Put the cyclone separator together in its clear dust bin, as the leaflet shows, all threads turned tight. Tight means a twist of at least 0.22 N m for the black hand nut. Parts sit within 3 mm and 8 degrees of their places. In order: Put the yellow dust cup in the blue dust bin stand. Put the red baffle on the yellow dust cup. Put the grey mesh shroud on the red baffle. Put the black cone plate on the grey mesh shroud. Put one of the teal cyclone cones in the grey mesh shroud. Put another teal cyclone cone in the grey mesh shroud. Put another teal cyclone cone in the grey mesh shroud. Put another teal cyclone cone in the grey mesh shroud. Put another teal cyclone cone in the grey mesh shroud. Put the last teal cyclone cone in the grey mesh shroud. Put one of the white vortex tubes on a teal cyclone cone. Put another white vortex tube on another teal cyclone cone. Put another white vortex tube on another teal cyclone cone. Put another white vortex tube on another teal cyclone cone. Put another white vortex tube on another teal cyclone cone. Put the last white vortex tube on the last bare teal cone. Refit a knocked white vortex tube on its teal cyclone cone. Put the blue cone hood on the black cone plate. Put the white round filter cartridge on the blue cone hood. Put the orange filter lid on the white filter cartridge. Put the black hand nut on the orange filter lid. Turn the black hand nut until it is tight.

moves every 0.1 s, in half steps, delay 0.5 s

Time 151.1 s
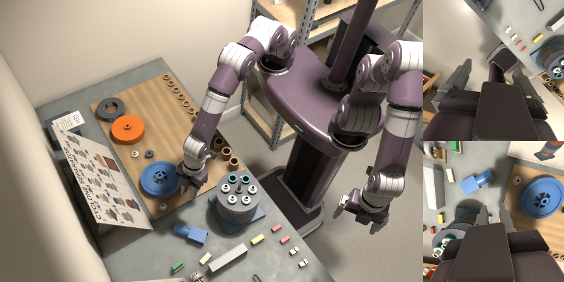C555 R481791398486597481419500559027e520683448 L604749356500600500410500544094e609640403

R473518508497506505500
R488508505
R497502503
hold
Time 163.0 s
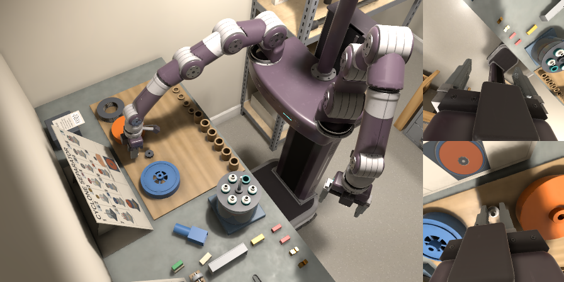C555 R425822460484599493458500591027e484722487 L596749369500600500410500544094e601640415

R538448481500496500500
R568442468501490498500
R587444461501484498500
R596448457501482498500
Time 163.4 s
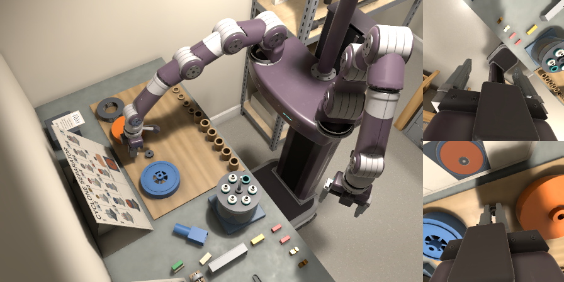C555 R425821460484599493458500591013e484721487 L596749369500600500410500544094e601640415

R598452455501480498500
R596454455499478498500
R596454455499476498500
R598452455501476498500
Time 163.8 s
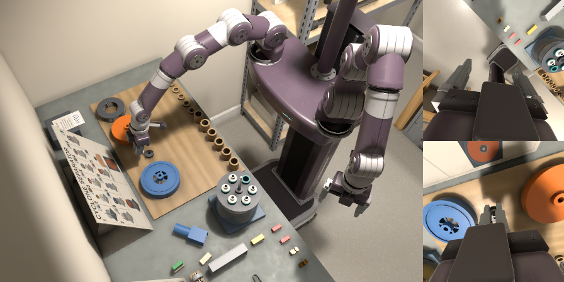C555 R434810455484598492454500589013e487707484 L596749369500600500410500544094e601640415

R598452455501476498500
R596454455501476498500
R596454455501474498500
R598452455501472496500
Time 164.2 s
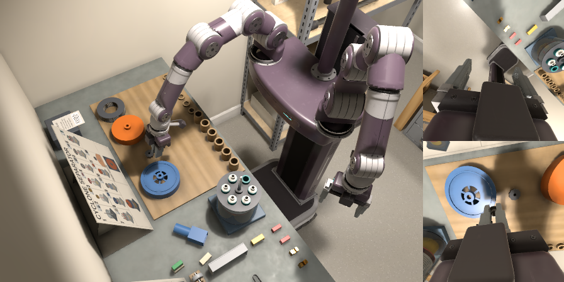C555 R455800446485598489441500581013e497691479 L596749369500600500410500544094e601640415

R596452457501472496500
R596452457499472498500
R598454455499472498500
R601456454501470498500
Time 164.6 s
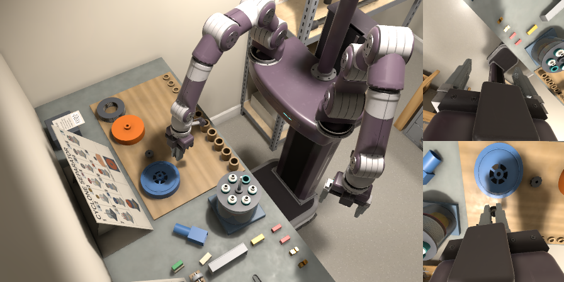C555 R475790436487598487428499569013e510679474 L596749369500600500410500544094e601640415

R601464454501470498500
R601472454499470498500
R603488454499468498500
R600502456499470498500
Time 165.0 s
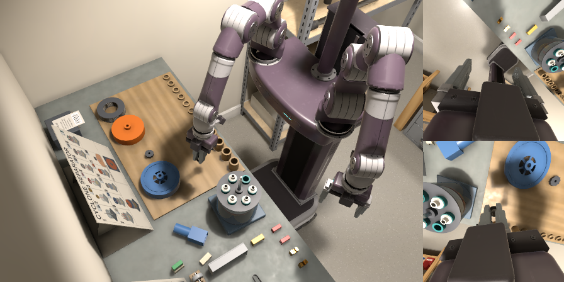C555 R495780427490598485415500553013e523670472 L596749369500600500410500544094e601640415

R582512463501476498500
R556516475500484500500
R533520486498492499500
R516522496
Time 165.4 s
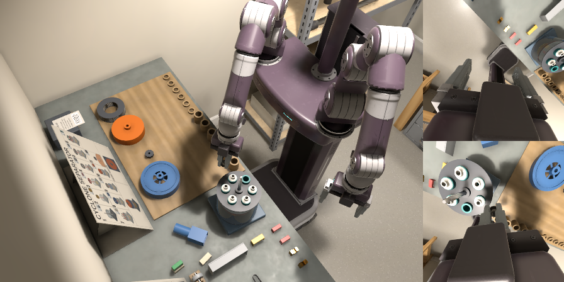C555 R516774417494598484406500534013e535665470 L596749369500600500410500544094e601640415

R506514500
hold
hold
hold
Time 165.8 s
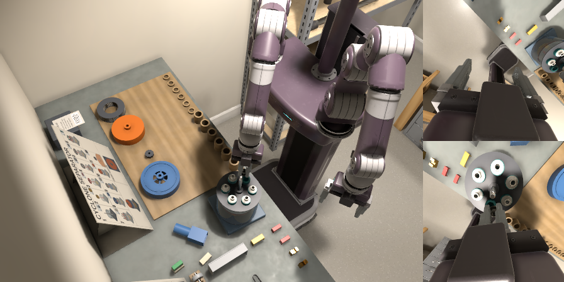C555 R531777410496599484402499520013e542667465 L596749369500600500410500544094e601640415

hold
hold
hold
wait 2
R502510501
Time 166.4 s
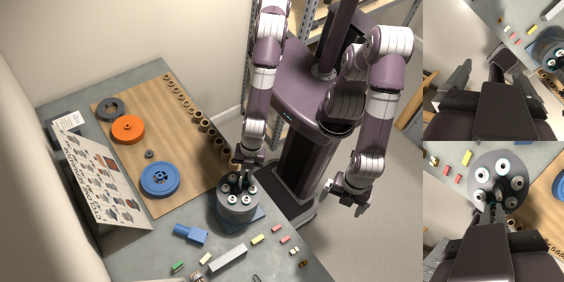C555 R532780410497598483402500519013e543669463 L596749369500600500410500544094e601640415

R504520499
R504524499
R502520501
R499512504
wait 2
R501498502
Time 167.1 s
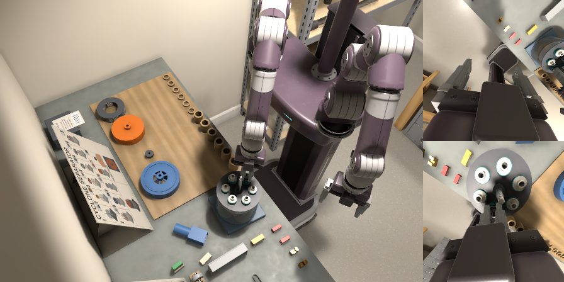C555 R533782409497599483402500519013e543670462 L596749369500600500410500544094e601640415

hold
R501498502500500500510
hold
hold
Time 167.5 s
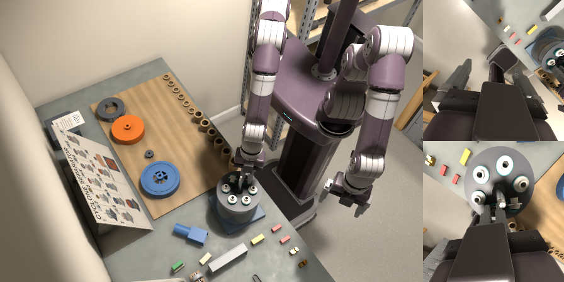C555 R533785409497598483402500519013e543672461 L596749369500600500410500544094e601640415

hold
R499496502
R501484504
R500468508
R491460510502500499500
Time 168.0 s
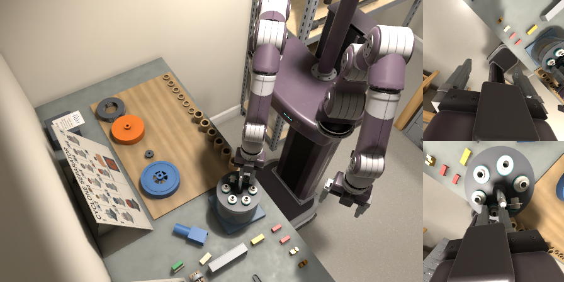C555 R533785409497598483402500519023e543672461 L596749369500600500410500544094e601640415

R481460510506504500513
R465470507515510498500
R455484507522514493500
R457494505520514493500
R470496505513510497500
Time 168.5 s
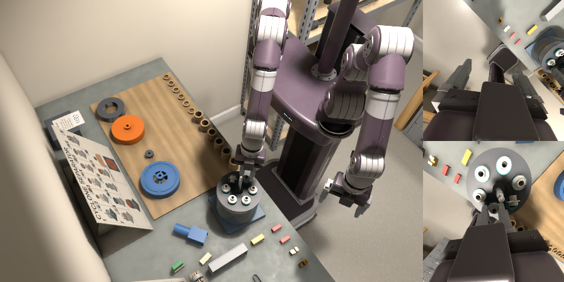C555 R533781410497599483402500519023e543670463 L596749369500600500410500544094e601640415

R484496504508506500500
R495498505
hold
R501498502500500500500
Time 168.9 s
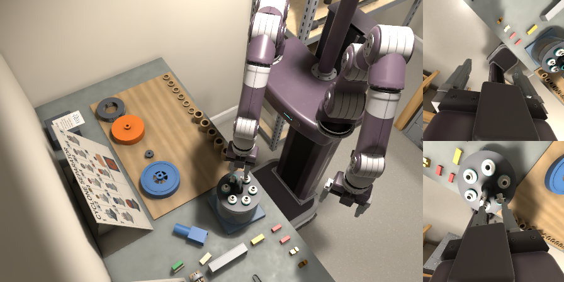C555 R525775411499600495404501527036e540668463 L596749369500600500410500544094e601640415

hold
hold
R497514495500498500500
R497528489
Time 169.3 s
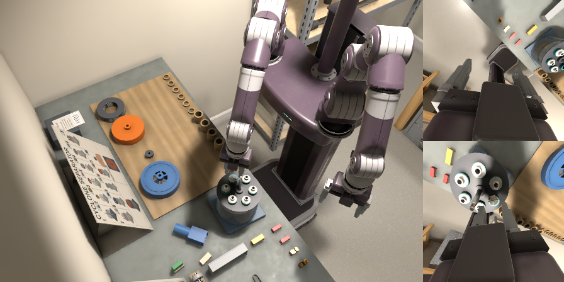C555 R522775411500600500405500530036e537670461 L596749369500600500410500544094e601640415

R498536491
R499538496498498499500
R500530500
R499520502
R501508502
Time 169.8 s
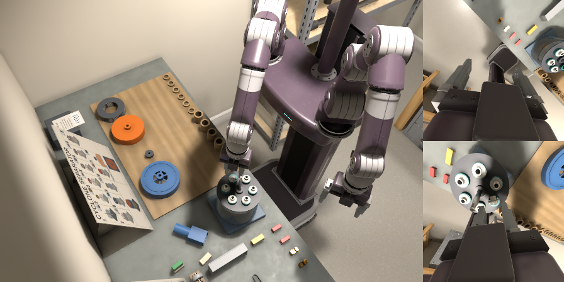C555 R522776411500600501405500530036e537672460 L596749369500600500410500544094e601640415

R501502502
hold
R499498502500500500464
hold
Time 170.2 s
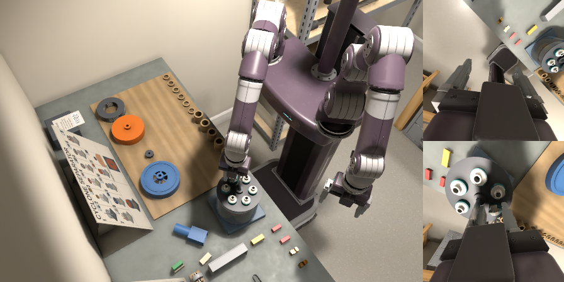C555 R521784409500600501404500529036e536677457 L596749369500600500410500544094e601640415

hold
R501498504
R501496504
R501480502
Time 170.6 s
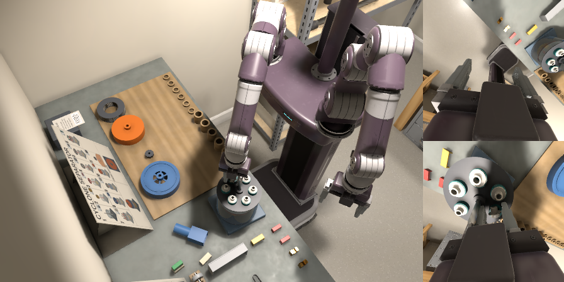C555 R521785409500600500404500529036e536678456 L596749369500600500410500544094e601640415

R497464503
R475462510495504503500
R447470519491512504500
R420488529486520505500
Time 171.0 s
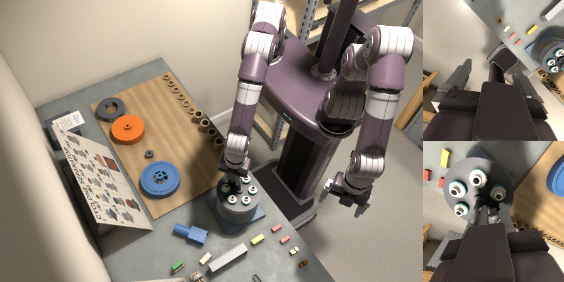C555 R521785409500600500404500529027e536678456 L596749369500600500410500544094e601640415

R404504535483526508500
R404516550480528511500
R412524562480528513500
R421530572480526513500
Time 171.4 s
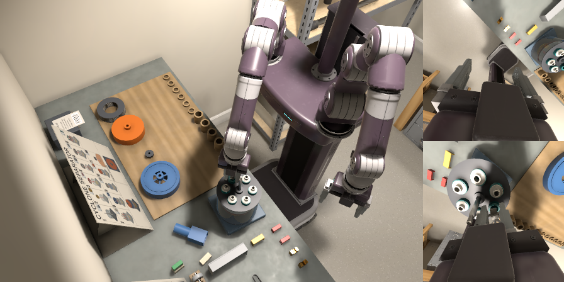C555 R519780409499600499404500530027e535674459 L596749369500600500410500544094e601640415

R430532579481526516500
R432534586481528516500
R435536584483528516500e483532558 Le500498500
R436534580485526517500e507554576 Le500496500
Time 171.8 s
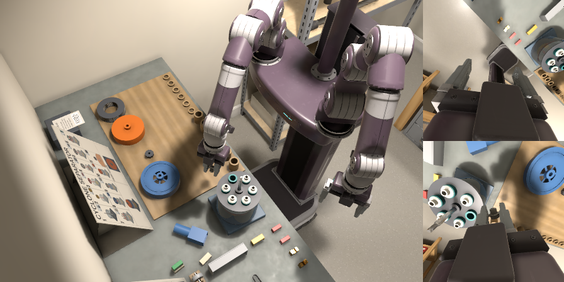C555 R501780416494599488411500546027e527672466 L596749369500600500410500544094e601640415

R438530579486524515500
R449522567488522513500
R463516548491516510500
R472512536496512509500
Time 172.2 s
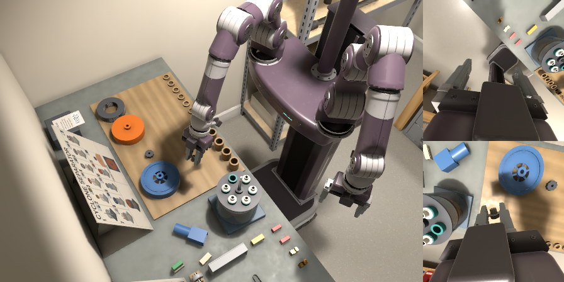C555 R485787432481595476422500562027e519672474 L596749369500600500410500544094e601640415

R474512537496512507500
R472512536496512507500e504524526 Le500498500
R471514540496512509500e494522521
R455522561492518514500e469520515
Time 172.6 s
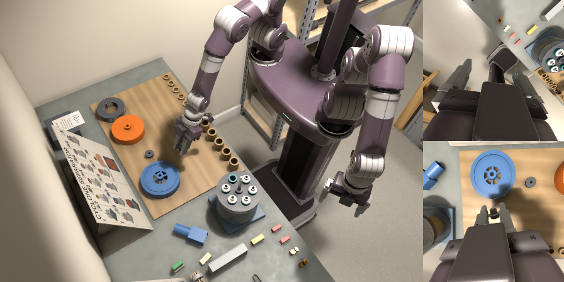C555 R473794446467590470434501575027e519682487 L596749369500600500410500544094e601640415

R440530579489524518500e446526515
R437536585489528520500e449538522
R440536579491526520500
R454534565494522517500
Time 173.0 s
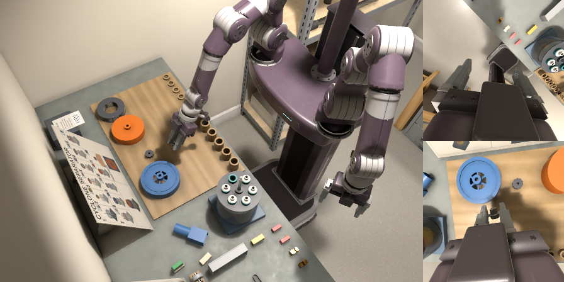C555 R467797453460587471440500580027e518686492 L596749369500600500410500544094e601640415

R469530548495516513500
R482534528497510512500
R493536513497504510500
R497534505498502508500
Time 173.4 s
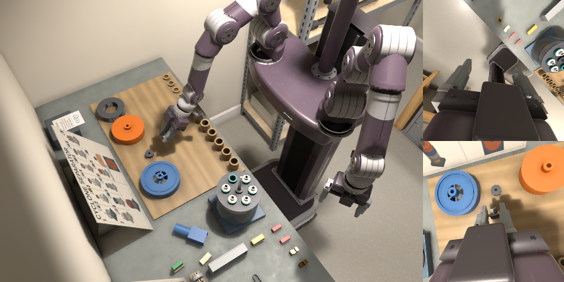C555 R456803467446580472454500589027e510692496 L596749369500600500410500544094e600638413

R499526502498500506500
R502514501499500504500
R502506501
hold
